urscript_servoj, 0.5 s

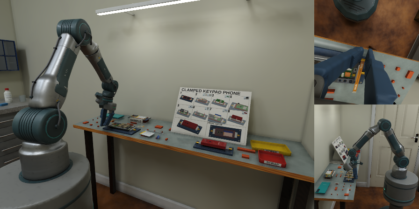R joints -11 26 112 12 50 3, 474 128 42, -17 13 -98, 2 99 13, 9. Torso joints 29. Base. Camera -331 -626 405, 88 42 -22, 43 -90 1
servoj([-0.1915, 0.4622, 1.9580, 0.2169, 0.8763, 0.0513])
rq_move(228)
set_torso([0.029])
set_base([0.000, 0.000, 0.0000])

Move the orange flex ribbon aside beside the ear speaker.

servoj([-0.1921, 0.4733, 1.9695, 0.2344, 0.8470, 0.0511])
rq_move(231)
set_base([0.000, 0.000, -0.0001])
